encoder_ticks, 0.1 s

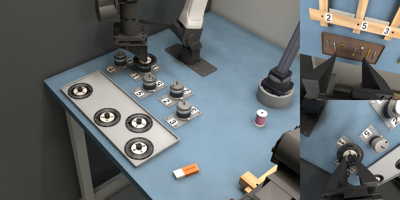R joints -18 -12 129 63 90 19, 224 -337 862, 0 0 -100, 60 80 0, 25. L joints -1 26 77 79 86 -1, 397 296 907, -2 -7 -100, 0 100 -7, 75. Camera 815 428 1532, -47 -59 -66, -78 62 1
1847,1908,3516,2769,3070,2263,25,2036,2339,2920,2946,3027,2033,75

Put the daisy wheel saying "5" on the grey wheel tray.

1847,1908,3516,2769,3070,2264,19,2036,2339,2920,2946,3027,2033,75
